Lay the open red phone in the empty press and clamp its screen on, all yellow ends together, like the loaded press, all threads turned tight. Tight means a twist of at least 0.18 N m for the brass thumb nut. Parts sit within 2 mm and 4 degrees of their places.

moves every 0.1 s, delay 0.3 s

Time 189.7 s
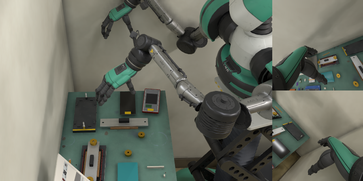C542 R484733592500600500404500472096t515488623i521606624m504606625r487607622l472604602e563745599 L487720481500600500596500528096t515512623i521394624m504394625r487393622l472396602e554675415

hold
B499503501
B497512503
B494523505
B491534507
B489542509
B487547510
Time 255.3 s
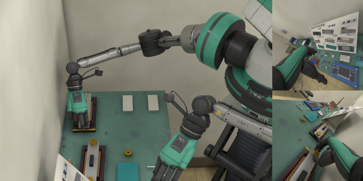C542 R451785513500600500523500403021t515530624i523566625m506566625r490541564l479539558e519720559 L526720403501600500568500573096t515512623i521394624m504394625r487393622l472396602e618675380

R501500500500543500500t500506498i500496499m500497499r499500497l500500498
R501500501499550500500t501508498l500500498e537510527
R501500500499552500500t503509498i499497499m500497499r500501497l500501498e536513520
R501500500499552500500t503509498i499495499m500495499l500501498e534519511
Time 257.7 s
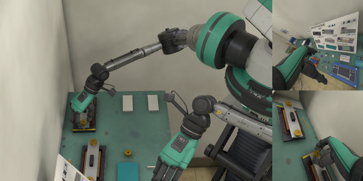C542 R452785513501600501431501428029t515526624i524569626m507569625r490541560l478540552e539727572 L526720403500600500568500573096t515512623i521394624m504394625r487393622l472396602e618675380

R500499500499450500500
R499498501500472500500t500502500i500498500m500498500
R500498501500510500500t501505498i499497498m499496499r500500499l500501499
R501500500500539500500t501509498i499495498m499495499r500500497l501500497
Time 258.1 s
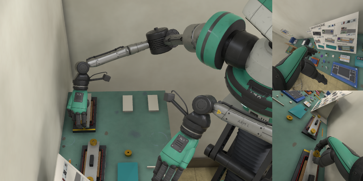C542 R451785513500600500497500400025t515528624i524565626m507569625r490540566l479539559e527723566 L526720403500600500568500573096t515512623i521394624m504394625r487393622l472396602e618675380

R502500500500550500500t501507498m500497499e535505529
R501499500499552500500t502508498r500500497l501500497e536513520
R501499499499552500500t503508498i499494499m500497499r500500497e533518511
R501499499499550500500l500500498
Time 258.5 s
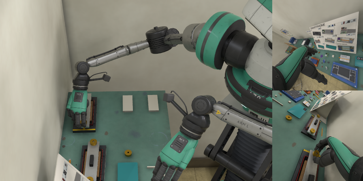C542 R451785513501600501478501403021t514529624i524565625m506566625r490540564l479539557e527722566 L526720403501600500568500573096t515512623i521394624m504394625r487393622l472396602e618675380

R500499499500549501500t503508498i499492498m500495498r500500497l500500498e520521495
R500500499500551501500t503509498l500500498
R500500499500555500500m500495499r500501497l500501498
R500500499500559500500
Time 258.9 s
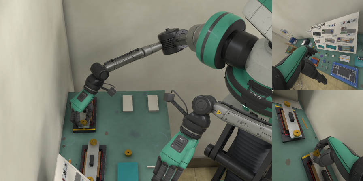C542 R451785513501600500418501443021t514530624i524565626m506566625r490540561l479539555e540728572 L526720403501600500568500573096t515512623i521394624m504394625r487393622l472396602e618675380

R499500499501561500500t502507498i499494498m500496499
R499500499501562500500t501503499i499498499m500499499r500499500
R499500499501557500500t499500500i500501500m500501500r500499501l500499501
R500499499501518500500t499500500i500502500m500503500e491504484
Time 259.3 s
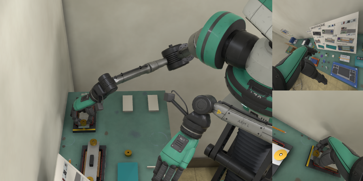C542 R451785513501600499402501519020t514530624i524565625m506565625r490541558l479540552e544741562 L526720403500600500568500573096t515512623i521394624m504394625r487393622l472396602e618675380

R500499499501471500500t500499500i500503500m500503500r500500501
R501499501501445500500m500502500
R502498501500439500500
R501498500500438501500e507466547
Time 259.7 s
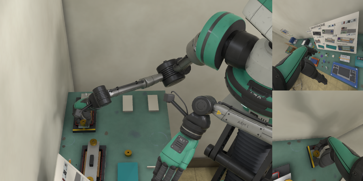C542 R451786512500600500421500562024t513528624i524566625m506567625r490540559l478539553e539748545 L526720403501600500568499573096t515512623i521394624m504394625r487393622l472396602e618675380

R500499500500440501500t501499500i500501500r500500502l501500502
R499499500500445501500m500499500
R499499500499449500500i500501500m500499500
R499498501499452500500e480480502
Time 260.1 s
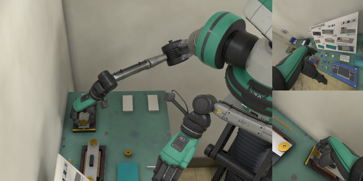C542 R452785513501600501402501479026t514527624i524568625m506568625r490540559l478539553e544738566 L526720403500600500568500573096t515512623i521394624m504394625r487393622l472396602e618675380

R499498501499452501500
R499498501499451501500i500499500r500500505l500500504
R499499501500451500500t501503500i500496500m500501500
R499499500500451500500
